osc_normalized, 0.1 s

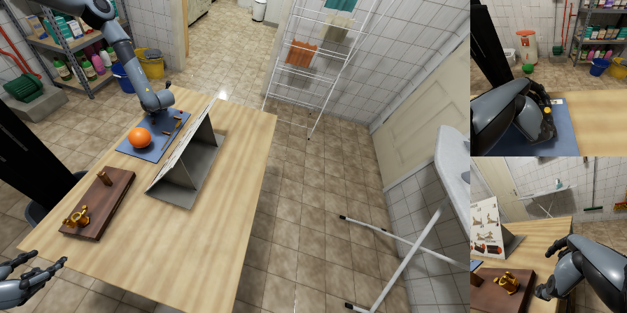R 590 -88 893, -32 70 -64, 93 35 -9, 40, tips 17 7 124, 27 85 125, 6 44 75, -13 40 67. L 238 574 799, -20 54 -82, 83 53 14, 6, tips 17 -29 108, 25 -59 109, 6 -44 75, -13 -40 66. Base. Camera 978 66 1510, -27 56 -78, 81 57 13

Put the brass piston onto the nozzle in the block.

[0.000, 0.000, 0.000, 0.000, 0.000, 0.000, 0.16, 0.000, 0.000, 0.000, 0.000, 0.000, 0.000, 0.000, 0.000, 0.000, 0.000, 0.000, 0.000, 0.000, 0.000, 0.000, 0.000, 0.000, 0.000, 0.98, 0.000, 0.000, 0.000, 0.000, 0.000, 0.000, 0.000, 0.000, 0.000, 0.000, 0.000, 0.000, 0.000, 0.000, 0.000]
